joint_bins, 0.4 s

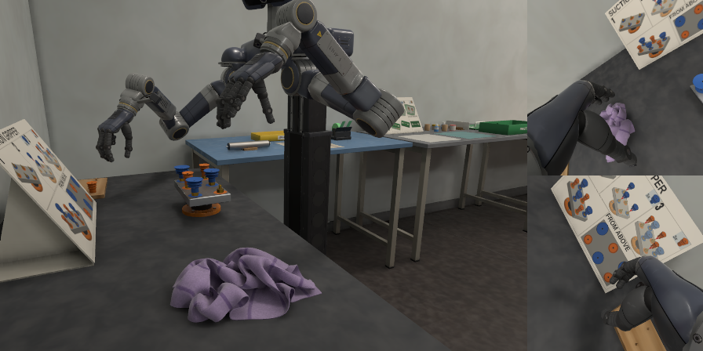R joints 19 57 -52 87 36 -85 18, 574 -50 1006, 0 -1 -100, 91 41 0, 44, tips 15 17 124, 24 76 126, 7 76 125, -10 40 66, -22 39 59. L joints 89 76 -49 105 79 -96 6, 401 432 1141, 0 0 -100, -100 0 0, 96, tips 15 12 123, 21 -106 124, 4 -106 125, -13 -107 122, -28 -104 102. Torso joints 612. Base. Camera 783 1092 1213, -52 -82 -25, -84 54 0

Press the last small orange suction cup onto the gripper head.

147 128 139 92 142 151 83 119 128 128 128 128 128 128 128 128 128 128 128 128 128 128 128 128 128 128 128 128 128 128 255 128 128 128 128 128 128 128 128 128 128 128 128 128 128 128 128 128 128 128
